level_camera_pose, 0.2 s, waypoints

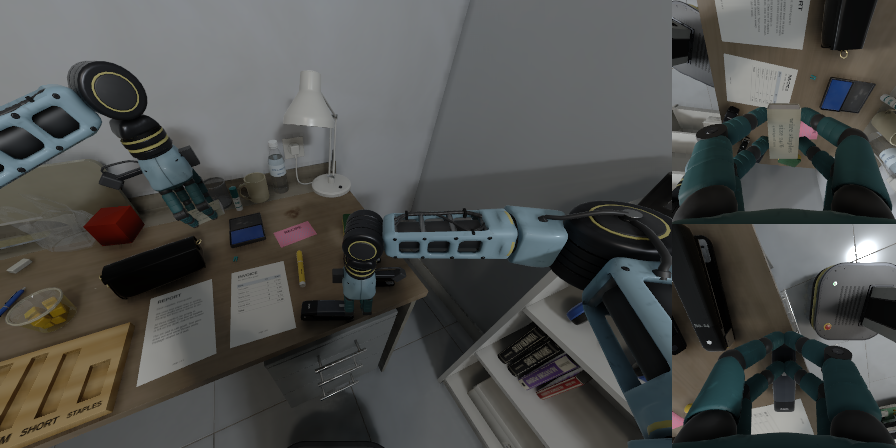R 46 490 270, 0 100 0, 1 0 -100, 0, tips 18 -6 130, 19 7 130, -19 6 130, -19 -7 129. L -273 290 360, 14 99 7, -49 0 87, 29, tips 19 22 131, 19 -23 130, -19 -23 131, -19 22 130. Base. Head 0 42. Camera 544, 0 67 74, 100 0 0
R511622318500600500501500400000t500500500i500500500m500500500r500500500 L432572340514599507451500587029t500500500i500500500m500500500r500500500 B500500500 E500500

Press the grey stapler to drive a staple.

R512627317500600500501500400000t500502499i500496499m500497499r500503499 L432573340514599507451501587014t500494498i499509497m499508498r499491497
